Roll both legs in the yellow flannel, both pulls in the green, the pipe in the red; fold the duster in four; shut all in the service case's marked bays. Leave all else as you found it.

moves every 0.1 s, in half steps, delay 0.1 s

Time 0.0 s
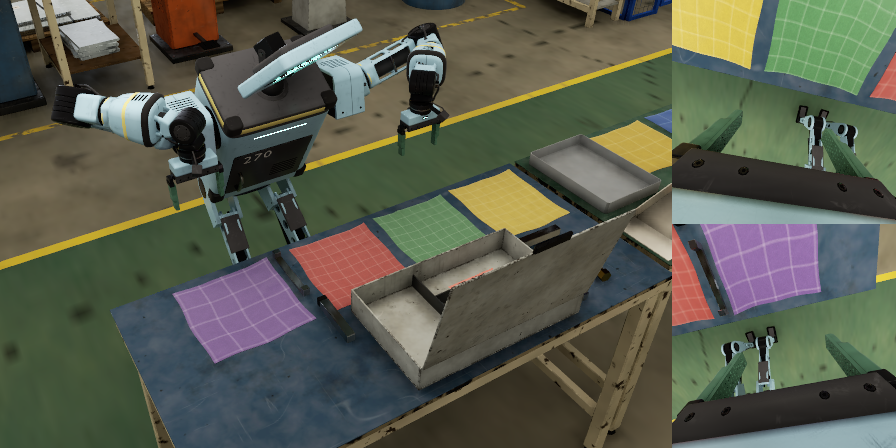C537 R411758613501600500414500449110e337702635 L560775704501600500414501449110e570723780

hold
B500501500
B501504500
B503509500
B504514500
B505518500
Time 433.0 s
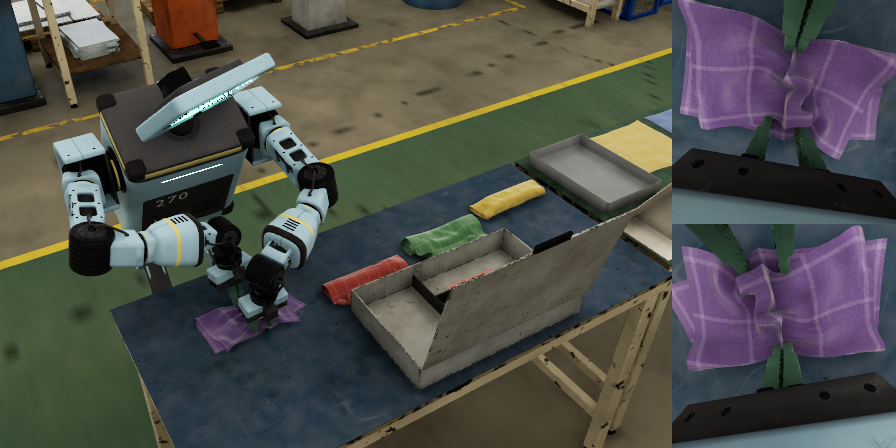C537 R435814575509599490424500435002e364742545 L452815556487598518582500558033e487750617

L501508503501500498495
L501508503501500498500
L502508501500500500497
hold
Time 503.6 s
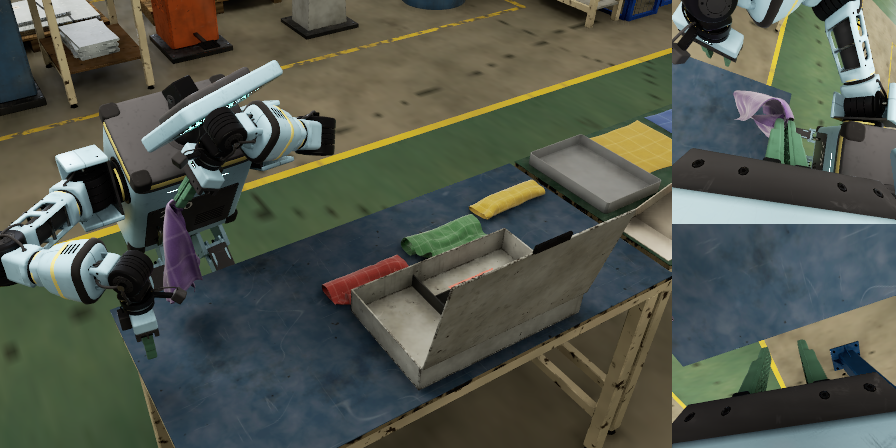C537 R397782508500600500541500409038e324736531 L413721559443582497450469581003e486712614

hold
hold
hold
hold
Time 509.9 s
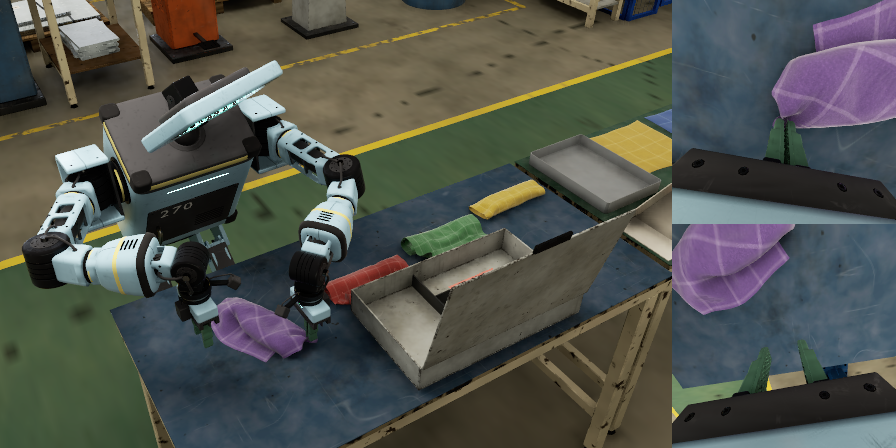C537 R426787520500600500558500418038e350736529 L485809543499600499447500585003e504744617

R551534529500474500500 L508488506498500505500
R552538530500472500500 L508488506496500505500
R554538531500472500500 L511486505496500505500
R554536531500472500500 L510486507498500504500
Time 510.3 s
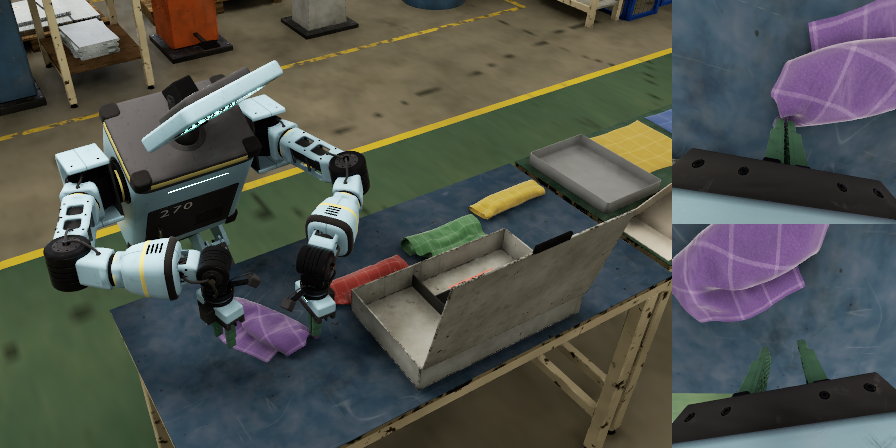C537 R436794525500600500571500430038e358739530 L487807544495600496447501585003e507743619

R551534529500474500500e547512512 L510488507498500504500
R546530525500476500500 L507490505498500505500
R539526521500480500500 L507490503
R526520516501486498500 L505494502499500502500
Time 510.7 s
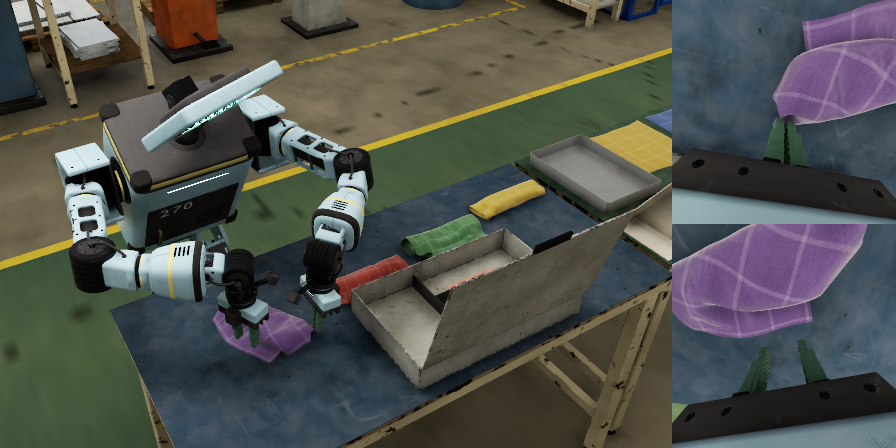C537 R448802532499600500584501446038e371744533 L489804545492600495447500585003e510743622

R516512509499492497500 L504496502
R509506504498496499500
hold
R500500500
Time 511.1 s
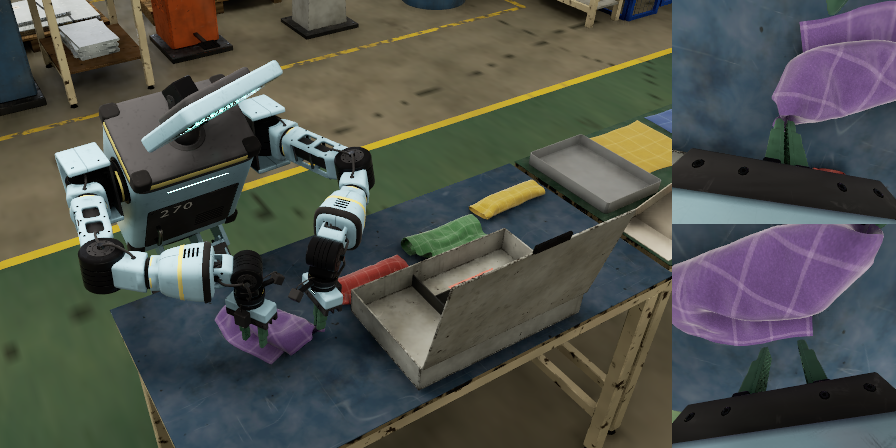C537 R450804533500600500587500450038e373745534 L489803545491599495447500585003e510742623

hold
hold
hold
R504506500500502500500
R509516500500504500500
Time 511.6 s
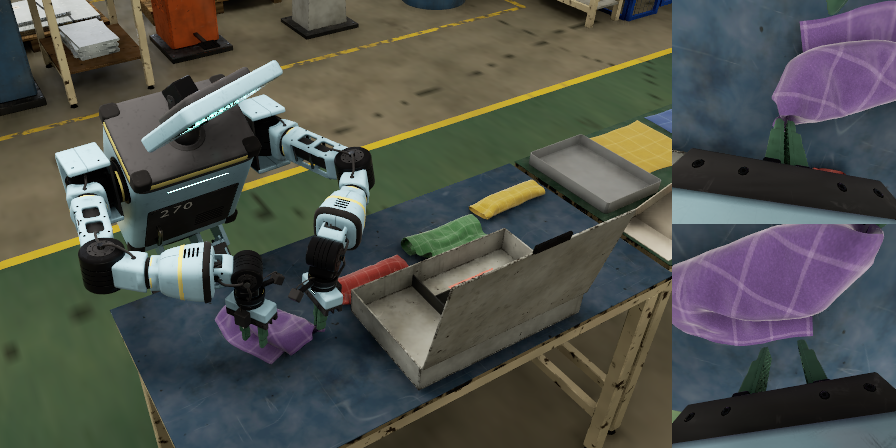C537 R450804533500600500586500450038e374745534 L489803545492600495447500585003e510742623

R512526499500506500500
R515532496500508500500
R515532496500508500500
R510528498
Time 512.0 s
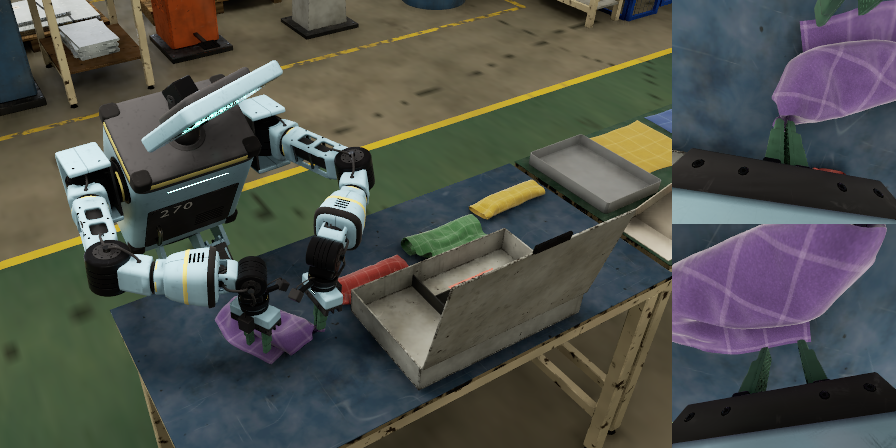C537 R453810532500600500584500445038e377749535 L489803545492600495447500585003e510742623

R504522500500502500500
R502516501
R500514500
R500512500
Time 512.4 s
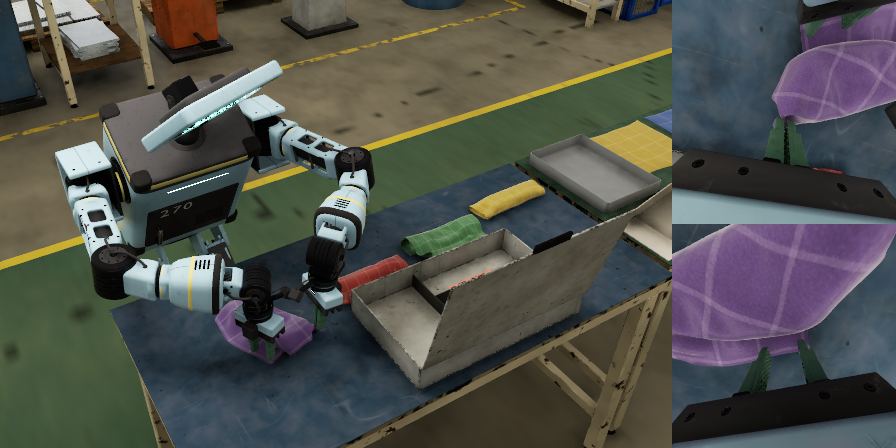C537 R454814532500600500583500444038e378751536 L489803545492600495447500585003e510742623

R500510500
R502506501
hold
hold
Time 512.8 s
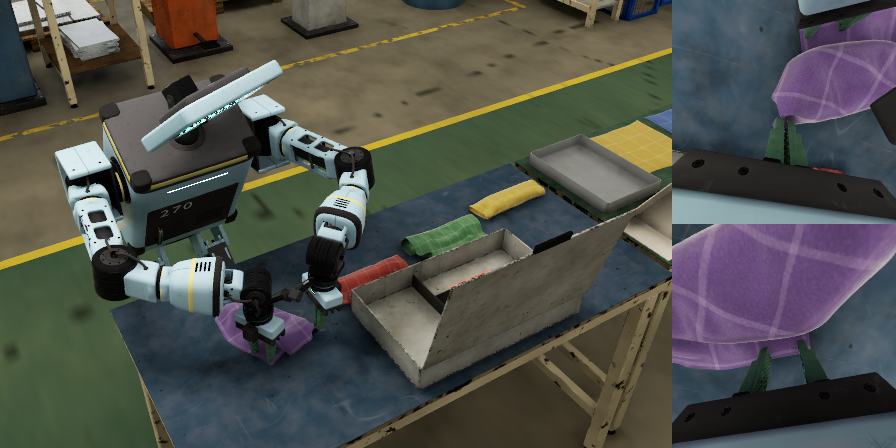C537 R454815532500600500583500444038e378752536 L489803546492600495447500585003e510742623

L500500500
hold
R500504500500500500496
hold
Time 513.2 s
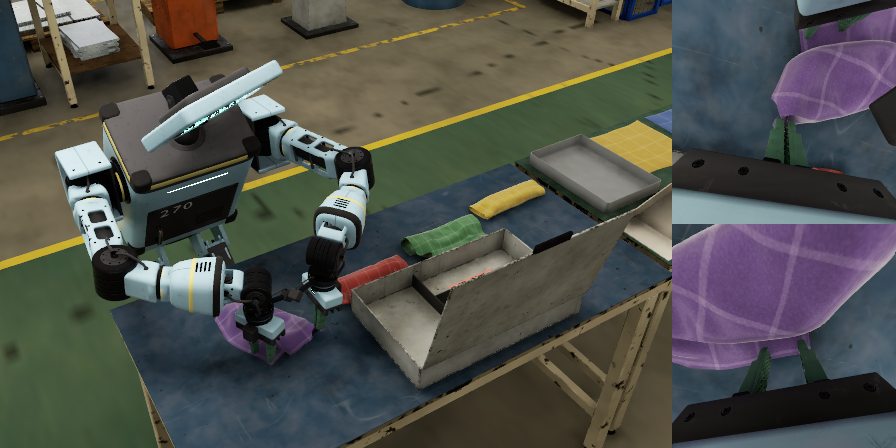C537 R454815532499600500583500444038e378752536 L489803546492600495447500585003e510742623

hold
hold
R501504498500500500496
hold
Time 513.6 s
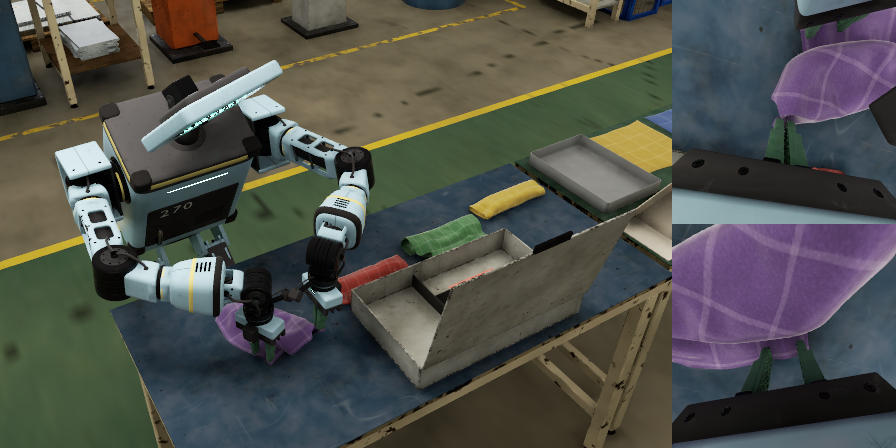C537 R454815532499600500583501444030e378752536 L489803546492600495447500585003e510742623

hold
R500504500498500499496
Re498494499
hold
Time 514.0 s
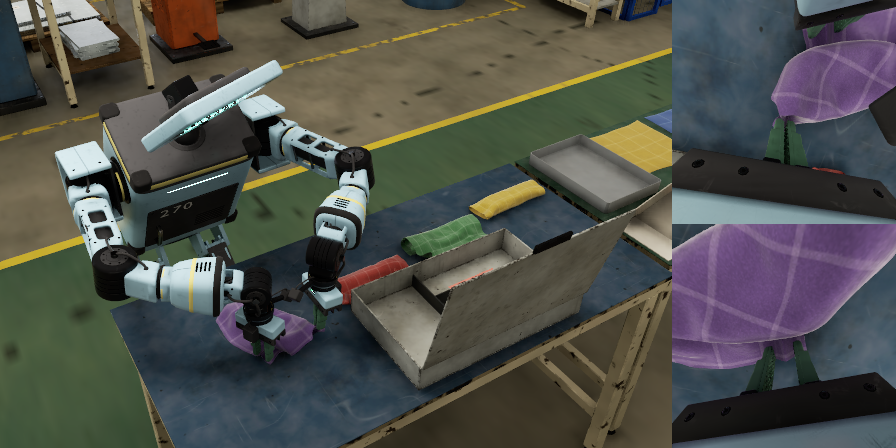C537 R454815532500600500583500444026e378751536 L489803546492600495447500585003e510742623

hold
hold
R501506498500500500496
hold
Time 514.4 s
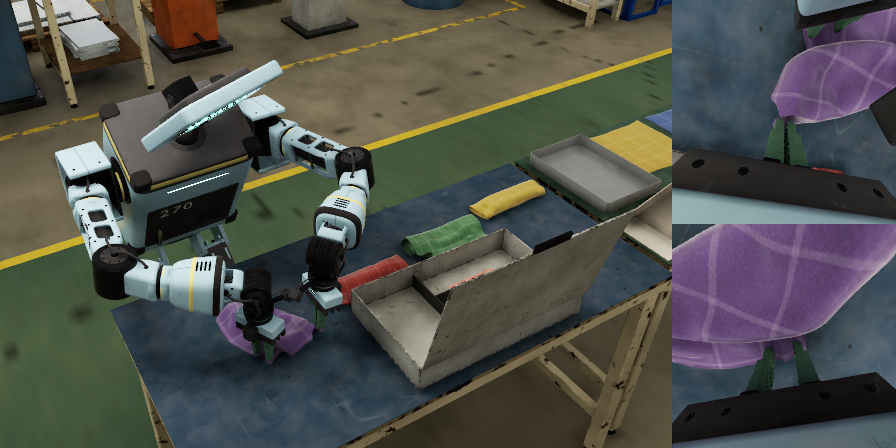C537 R454815532500600500583500444023e378751536 L489803546492600495447500585003e510742623

hold
hold
R500504500500500500496
hold
hold
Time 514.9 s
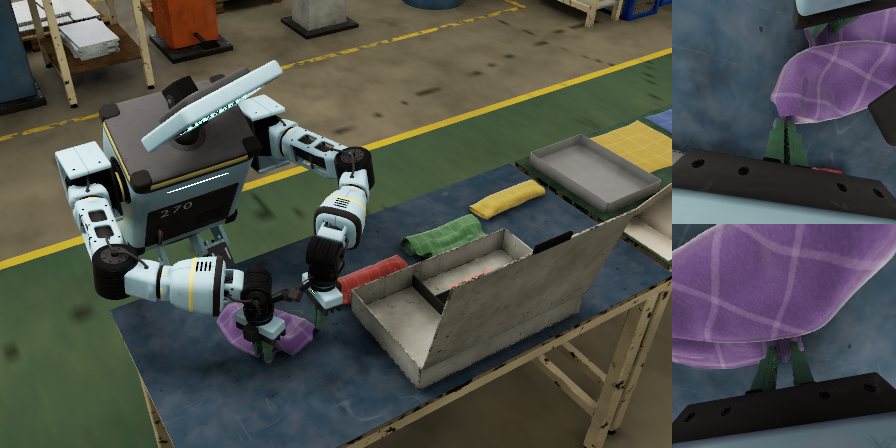C537 R454815532500600500583500444019e378751536 L489803546492600495447500585003e510742623

hold
R501506498500500500496
hold
hold
hold
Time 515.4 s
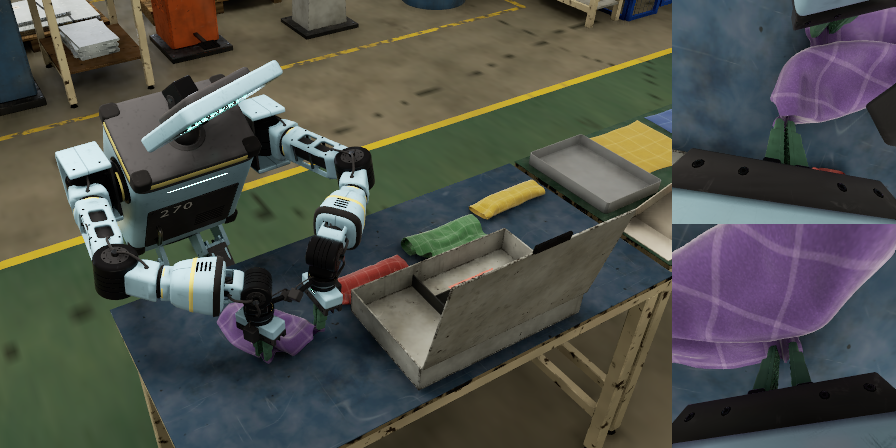C537 R455815532500600500583500444015e378751536 L489803546492600495447500585003e510742623

R500504500500500500496
hold
hold
hold
R500504500500500500497
